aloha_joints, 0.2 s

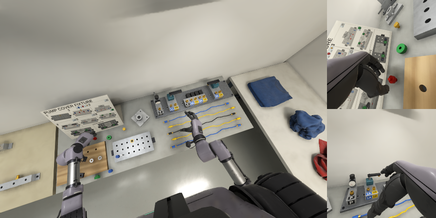R joints -40 17 136 163 34 -108, 342 -196 1090, 57 32 -75, 75 -57 33, 96, tips 15 -12 123, 26 105 124, 5 106 125, -16 106 122, -40 102 103. L joints -2 32 79 57 -42 -72, 465 475 914, 28 27 -92, -70 71 0, 36, tips 15 -21 124, 23 -72 125, 5 -73 126, -11 -40 66, -27 -38 59. Torso joints 678. Base. Camera 213 -17 1765, 35 -11 -93, -30 -95 0
[-0.030, 0.554, 1.385, 0.991, -0.725, -1.249, 0.37, 0.015, -0.021, 0.124, 0.023, -0.072, 0.125, 0.005, -0.073, 0.126, -0.011, -0.040, 0.066, -0.027, -0.038, 0.059, -0.701, 0.293, 2.381, 2.838, 0.586, -1.889, 1.00, 0.015, -0.012, 0.123, 0.026, 0.105, 0.124, 0.005, 0.106, 0.125, -0.016, 0.106, 0.122, -0.040, 0.102, 0.103, 0.678, 0.000, 0.000, 0.000]

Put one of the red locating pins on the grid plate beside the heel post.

[-0.005, 0.530, 1.318, 1.014, -0.705, -1.315, 0.38, 0.015, -0.022, 0.124, 0.023, -0.072, 0.125, 0.005, -0.072, 0.126, -0.011, -0.040, 0.066, -0.027, -0.038, 0.059, -0.701, 0.293, 2.381, 2.838, 0.586, -1.890, 1.00, 0.015, -0.012, 0.123, 0.026, 0.105, 0.124, 0.005, 0.106, 0.125, -0.016, 0.106, 0.122, -0.040, 0.102, 0.103, 0.678, 0.000, 0.000, 0.000]
